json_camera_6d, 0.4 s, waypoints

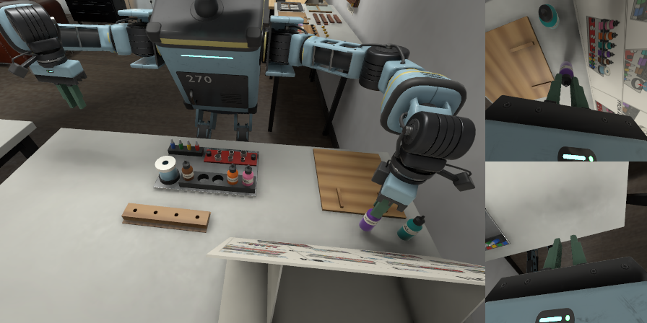R -489 -171 682, -2 71 71, -99 -12 9, 19. L 306 105 520, -2 71 71, -59 57 -58, 18. Base. Camera 543, 2 -70 -71
{"right": {"position": [-0.489, -0.171, 0.682], "rotation": [-0.147, 0.697, -0.701, -0.989, -0.115, 0.093], "gripper": 0.019}, "left": {"position": [0.306, 0.105, 0.520], "rotation": [0.810, 0.426, -0.403, -0.586, 0.567, -0.580], "gripper": 0.018}, "base": [0.000, 0.000, 0.000]}

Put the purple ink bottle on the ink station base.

{"right": {"position": [-0.489, -0.171, 0.682], "rotation": [-0.147, 0.698, -0.701, -0.989, -0.115, 0.093], "gripper": 0.019}, "left": {"position": [0.147, 0.062, 0.511], "rotation": [0.810, 0.426, -0.404, -0.587, 0.566, -0.579], "gripper": 0.000}, "base": [0.000, 0.000, 0.000]}
